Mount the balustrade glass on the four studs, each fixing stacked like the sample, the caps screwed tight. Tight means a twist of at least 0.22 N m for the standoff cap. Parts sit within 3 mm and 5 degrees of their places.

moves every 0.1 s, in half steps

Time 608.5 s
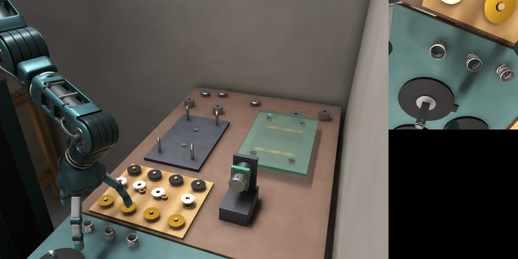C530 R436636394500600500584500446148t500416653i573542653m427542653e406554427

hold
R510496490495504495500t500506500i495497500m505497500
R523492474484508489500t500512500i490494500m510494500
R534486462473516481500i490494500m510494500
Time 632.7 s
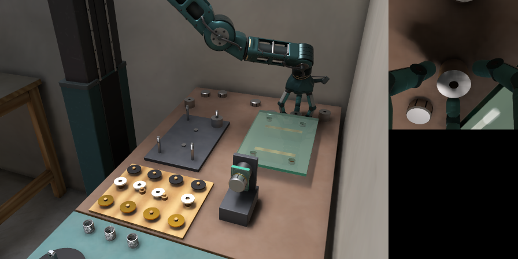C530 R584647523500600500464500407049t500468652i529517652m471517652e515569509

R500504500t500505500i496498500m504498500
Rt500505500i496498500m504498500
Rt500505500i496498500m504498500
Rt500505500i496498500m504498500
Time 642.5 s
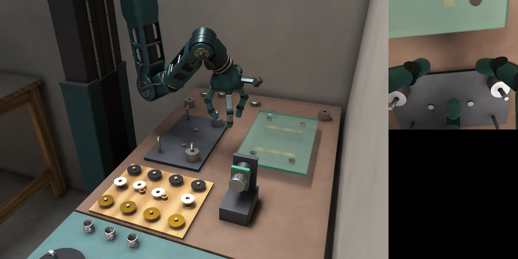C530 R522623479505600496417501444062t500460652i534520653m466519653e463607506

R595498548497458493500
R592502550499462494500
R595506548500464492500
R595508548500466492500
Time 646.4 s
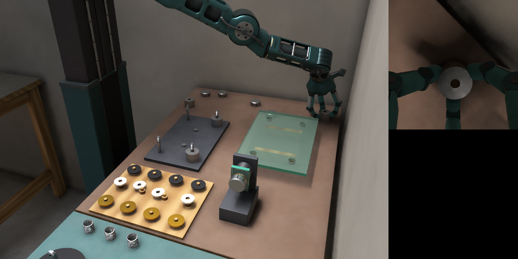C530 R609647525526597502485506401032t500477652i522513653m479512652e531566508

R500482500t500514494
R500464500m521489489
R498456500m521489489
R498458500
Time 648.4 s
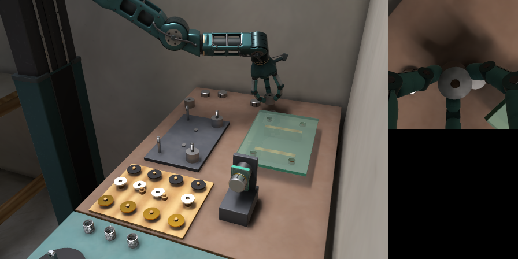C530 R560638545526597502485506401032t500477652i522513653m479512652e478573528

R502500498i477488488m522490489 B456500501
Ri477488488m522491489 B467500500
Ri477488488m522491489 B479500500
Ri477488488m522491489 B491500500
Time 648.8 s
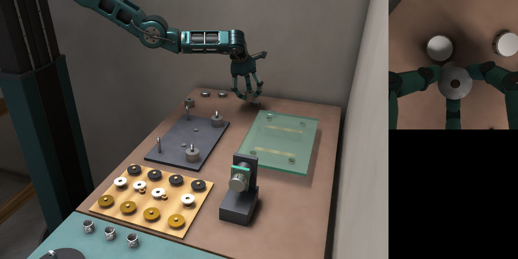C530 R546638551526597502485506401032t500477652i522513653m479512652e464573534

Ri477488488m522491489
Ri477488488m522491489
Ri476488488m522491489
Ri476489488m522491489
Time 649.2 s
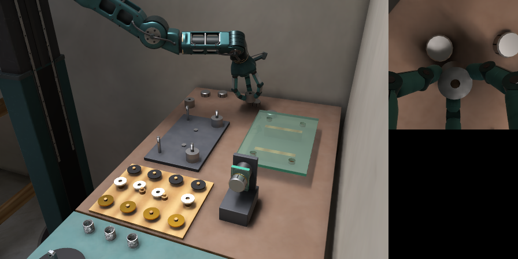C530 R546639550525597502485506401032t500477652i522513653m479512652e463573534

Ri476489488m522491489
Ri477489488m522491489
Ri476489488m522491489
Ri476489488m522491489
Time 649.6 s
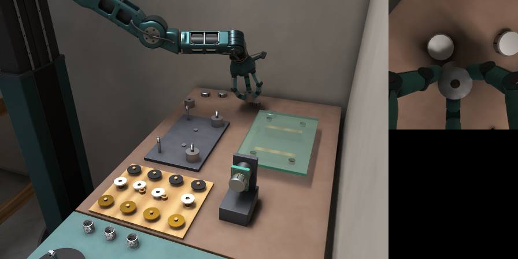C530 R546638550526597502485506401032t500477652i522513652m479512652e463573534

Ri477489488m523492489
R496496499i476488488m523491489
R481490492500502500500i475488487m524491488
R464484485500504500500i475488487m524491488
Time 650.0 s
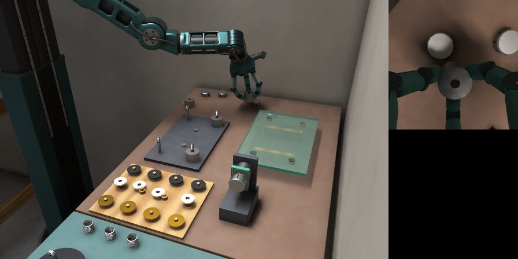C530 R545638550526597502485506401032t500477652i522513652m479512652e461576533

R443476477500506500500t500515494i475488487m524491488
R428470470500508500500i475488487m524491488
R415466466500512500500i475488487m524491488
R409462463500514500500i475488487m524491488
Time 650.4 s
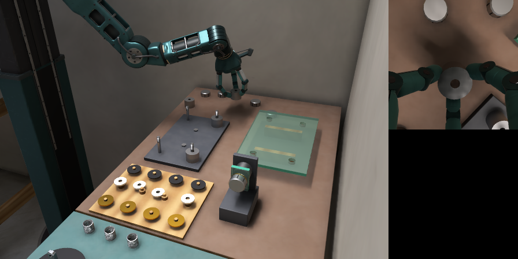C530 R530632544526597501479506403032t500477652i522513652m479512652e446590532

R405460462500514500500i475488487m524491488
R405462462500514500500i475488487m524492488
R405464462500516502500i475489487m524492488
R408466460500516502500i475489487m524492488
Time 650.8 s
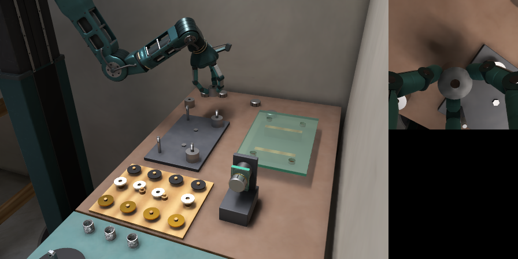C530 R509624535526597498468507406032t500477652i522513652m479512652e430600530

R413470463500514502500i475489487m524492488
R422474469500514500500i475489487m524492488
R434478473500514500500i475489487m524492488
R445484478500512502500i475489487m524492488
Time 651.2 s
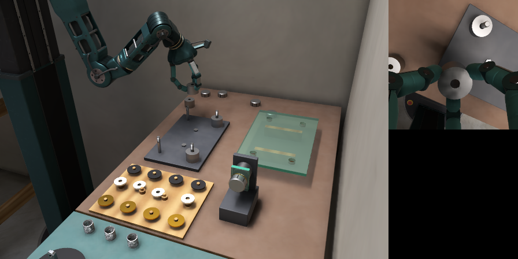C530 R491618528526596495458507410032t500477652i522513652m479512652e418604529

R461492482500508502500i475489487m524492488
R474498489500506500500i475489487m524492488
R487500493i475489487m524492488
R496500497i475489487m525492488
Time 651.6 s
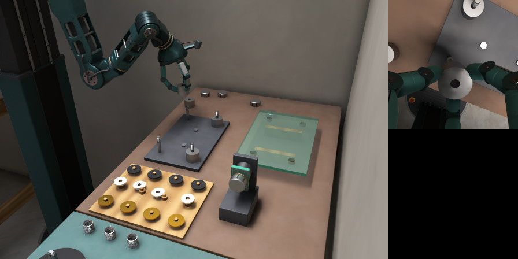C530 R485618525525597494453507412032t500477652i522513652m479512652e414605530

Ri475489487m525492488
Ri475489487m525492488
R500500500i475489487m525492488
R510516502501500504500t500514493i475489487m525492488
R519536506501500506500i475489487m525492488
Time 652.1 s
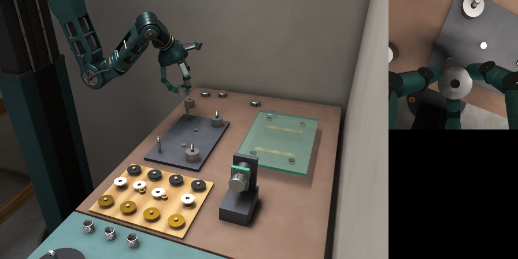C530 R485619525524597494453507412032t500477652i522513652m479512652e414605530

R517546505i475489487m525492488
R508544501t500514494i475489487m525492488
R500532500500500500500i475489487m525492488
R498516500i475489487m525492488
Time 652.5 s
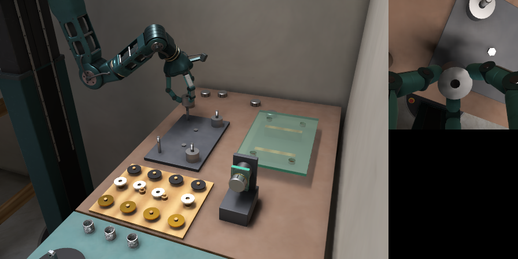C530 R488629526522597494453506412032t500477651i522513652m479512652e412606531

R498508500i475489487m525492488
R498508500i475489487m525493488
R500516500i475489487m525493488
R500524500i475489487m525493488
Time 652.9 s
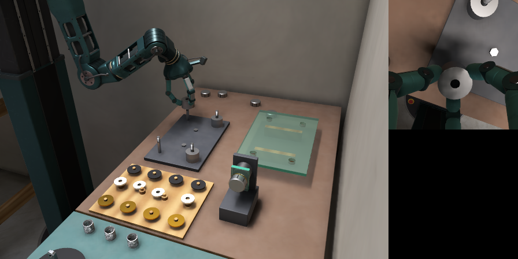C530 R488632526522597494453506412032t500477652i522513652m479512652e410606531

R500546500i475489487m525493488
R498566500i475489487m525493488
R498554502i475489488m525493488
R500526500i475489488m525493488
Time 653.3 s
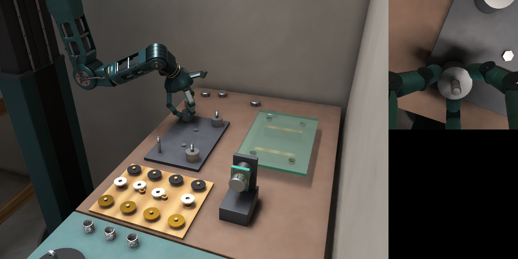C530 R488644526522597494453505412032t500477652i522513652m479512652e406607533

R500508500i475489488m525493488
Ri475489487m525493488
Ri475489488m525493488
Ri475489488m525493488
R500502500t500511496i480491491m519492491
R500502500500502500500t500504498i492497497m508498497
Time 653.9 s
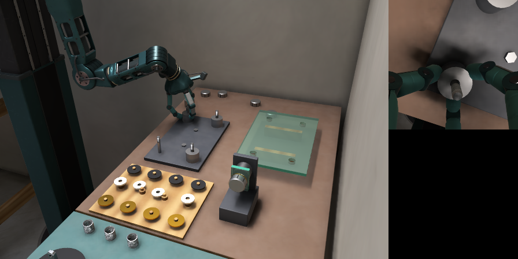C530 R488645526522597494453506412032t500477652i522513652m479512652e406607533

R500502500500504500500t500499500i501500500m499500500
R500502500502506500500t500499500
R500500500502506500500t500498500i501501500m499501500
R500488500t500498500i501501500m498501500
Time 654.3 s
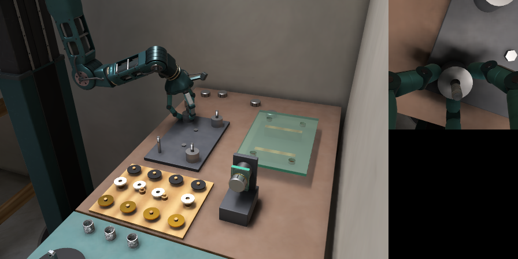C530 R488645526522597494450506414037t500474652i524514653m477513652e405607533

R500472500t500495500i504502500m495503500
R500454502t500489500i509505499m490506500
R499446506500498502500t500489500m490506500
R504460535500490508500
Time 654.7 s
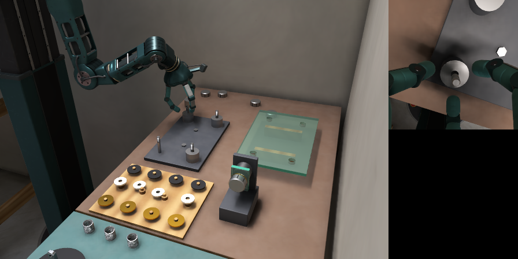C530 R487636527522597494450506414054t500465652i531518652m469518652e408606532

R506482568502480513500t500496500i503502500
R507498585503476517500
R506504587503476519500
R506508578503478517500
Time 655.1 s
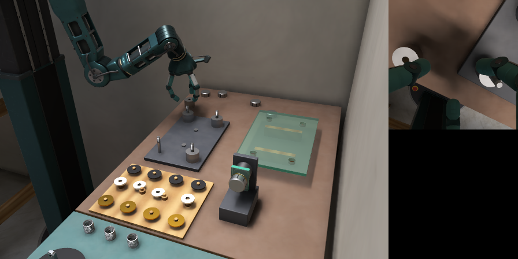C530 R488634544511599498465502407062t500461652i534520652m466520652e416605534

R506510568504482513500
R504512556502484511500
R502514545500486508500
R502514533501492506500
